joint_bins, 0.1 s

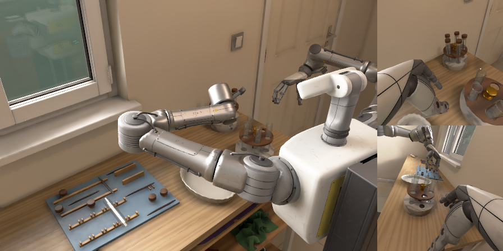R joints 59 84 -49 93 142 -76 -46, 559 -367 1024, -24 28 -93, 35 92 18, 104, tips 9 -10 133, 25 112 135, 6 113 135, -11 113 131. L joints 85 56 -72 137 60 -72 112, 534 6 1041, -12 -39 -91, -99 3 12, 19, tips 15 -26 134, 16 -76 135, 7 -47 81, -11 -43 72. Torso joints 669. Base. Camera -424 741 1799, 73 -42 -54, -50 -86 -1

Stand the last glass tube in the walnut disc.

128 128 128 128 128 128 128 255 128 128 128 128 128 128 128 128 128 128 128 128 125 137 128 128 130 121 135 47 128 128 128 128 128 128 128 128 128 128 128 128 128 128 128 128
